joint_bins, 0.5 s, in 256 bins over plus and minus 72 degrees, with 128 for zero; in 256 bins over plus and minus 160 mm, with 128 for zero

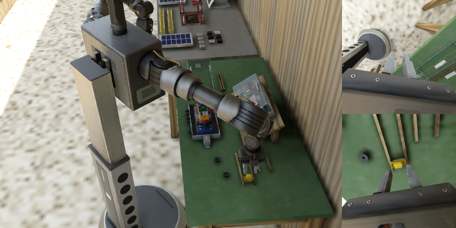R joints 78 81 -123 106 -46 -13 -124, 298 -549 75, 0 0 -100, 81 -59 0, 36. L joints 103 54 -120 128 -70 -6 64, 395 349 229, 0 0 -100, 99 -13 0, 20. Torso joints 921. Base. Camera -591 -1209 1329, 45 62 -65, 78 -62 -5

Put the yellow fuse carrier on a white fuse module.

120 122 126 123 138 127 127 83 128 128 128 128 128 128 128 46 128 128 128 128
